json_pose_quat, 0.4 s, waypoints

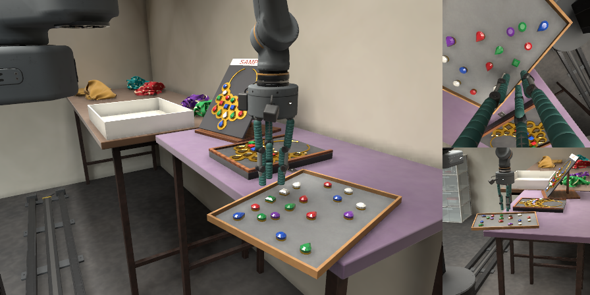R 508 -123 48, 0 0 -100, -100 -6 0, 31. Camera 98 -652 325, 46 84 -30, 87 -49 -3
{"arm": {"position": [0.508, -0.123, 0.048], "rotation": [0.001, 0.727, -0.687, -0.003], "gripper": 0.031}}

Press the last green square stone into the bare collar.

{"arm": {"position": [0.488, -0.148, 0.040], "rotation": [0.001, 0.760, -0.650, -0.004]}}
